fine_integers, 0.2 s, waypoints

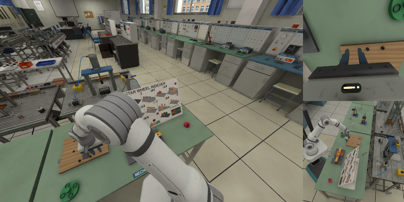R 232 532 70, 0 0 -100, -56 83 0, 27. Base. Camera 7 161 715, 75 10 -65, 13 -99 0
23232,53169,7009,-9182,29992,26,2662,0,0,0

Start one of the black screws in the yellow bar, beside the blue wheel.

21086,58629,5215,-11303,29263,4,2662,0,-3,3
